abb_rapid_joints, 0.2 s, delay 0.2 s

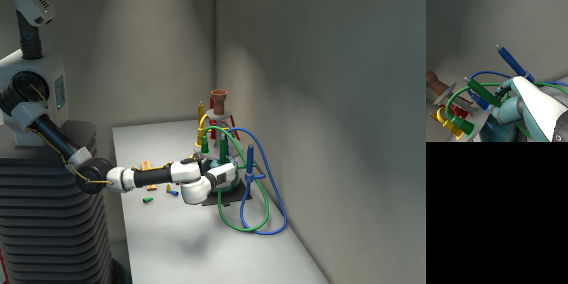R joints 44 15 62 90 -68 11, 648 -121 215, -10 99 -13, 99 11 3, 13, tips 22 37 123, 24 65 125, 10 65 125, -10 43 56, -22 42 51. Torso joints 330. Base. Camera 632 -1405 922, -1 90 -44, 100 2 1
MoveAbsJ [43.6,14.9,62.3,89.9,-68.0,11.5], vmax, fine, tool0;
g_MoveTo 13.2;
Set_thumb [21.8,37.0,122.6];
Set_index [24.0,65.1,125.3];
Set_middle [10.3,65.4,125.5];
Set_ring [-9.7,42.6,56.2];
Set_little [-22.0,42.0,50.5];
Set_torso [330.4];
Set_base [0.0,0.0,0.0];

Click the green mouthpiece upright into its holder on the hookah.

MoveAbsJ [43.6,14.7,63.1,87.9,-68.5,13.8], vmax, fine, tool0;
g_MoveTo 0.5;
Set_thumb [20.7,71.2,104.0];
Set_index [21.3,43.8,117.9];
Set_middle [5.5,43.5,115.0];
Set_ring [-9.9,42.0,56.6];
Set_little [-21.6,41.6,50.7];
